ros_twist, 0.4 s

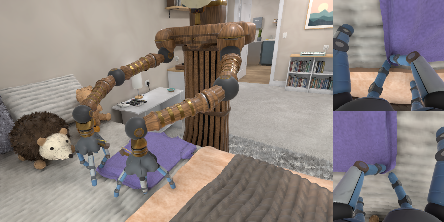R 890 -123 25, 0 0 -100, 80 -60 0, 16, tips 0 -24 178, 136 0 166, 0 11 179, -134 0 167. L 872 190 24, 0 0 -100, -73 -68 0, 0, tips 0 19 178, 116 0 177, 0 -1 178, -116 0 177. Base. Camera 1304 660 618, -74 -56 -37, -59 81 -7

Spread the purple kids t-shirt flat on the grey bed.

right_twist: {linear: {x: 0.000, y: 0.000, z: 0.000}, angular: {x: 0.00, y: 0.00, z: 0.00}}
right_gripper: {position: 0.035}
right_thumb: {thumb_x: 0.000, thumb_y: 0.000, thumb_z: 0.000}
right_index: {index_x: 0.011, index_y: 0.000, index_z: -0.010}
right_middle: {middle_x: 0.000, middle_y: 0.003, middle_z: -0.002}
right_ring: {ring_x: -0.023, ring_y: 0.000, ring_z: -0.020}
left_twist: {linear: {x: 0.000, y: 0.000, z: 0.000}, angular: {x: 0.00, y: 0.00, z: 0.00}}
left_gripper: {position: 0.000}
left_thumb: {thumb_x: 0.000, thumb_y: 0.000, thumb_z: 0.000}
left_index: {index_x: 0.000, index_y: 0.000, index_z: 0.000}
left_middle: {middle_x: 0.000, middle_y: 0.000, middle_z: 0.000}
left_ring: {ring_x: 0.000, ring_y: 0.000, ring_z: 0.000}
cmd_vel: {linear: {x: 0.000, y: 0.000}, angular: {z: 0.000}}
